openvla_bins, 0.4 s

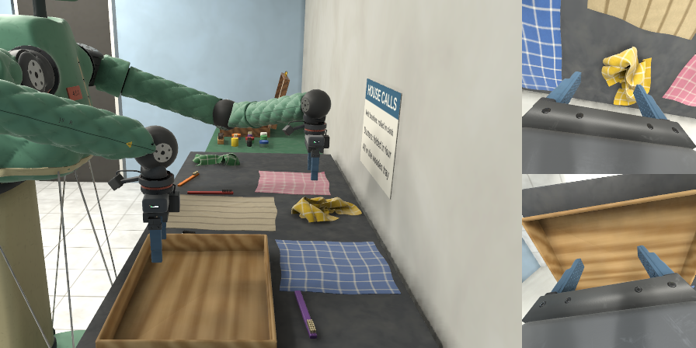R -213 148 981, -3 95 30, -12 -30 95, 97. L 160 -8 1451, -2 95 30, 0 -30 95, 95. Base. Camera 1431, 2 -96 -29

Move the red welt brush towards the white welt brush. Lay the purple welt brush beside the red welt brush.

162 134 128 128 86 114 204 90 128 157 128 127 127 197 128 128 128
